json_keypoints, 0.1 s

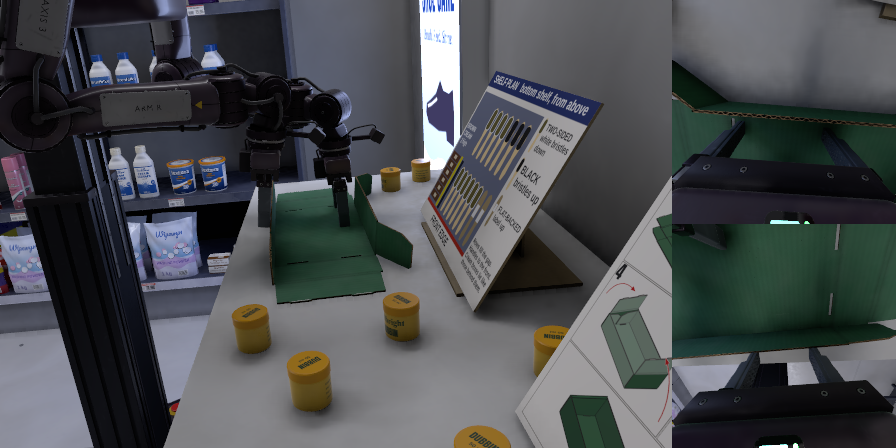R 239 -69 70, -15 -1 -99, 5 -100 0, 70. L 378 66 15, 2 0 -100, 5 -100 0, 110. Base. Camera 353 -1036 389, 1 94 -34, 100 -4 -8
{"right": {"points": [256.0, -68.3, 188.7, 236.2, -24.6, 69.9, 240.8, -114.3, 70.1]}, "left": {"points": [375.7, 65.3, 134.8, 381.1, 0.8, 14.7, 375.0, 130.4, 14.9]}, "base": [0.0, 0.0, 0.000]}

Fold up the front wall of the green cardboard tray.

{"right": {"points": [280.2, -67.8, 179.1, 266.0, -23.4, 59.7, 269.8, -113.2, 59.7]}, "left": {"points": [370.2, 64.6, 119.5, 372.8, 3.2, -2.4, 367.4, 133.0, 1.4]}, "base": [-0.2, 0.0, 0.000]}
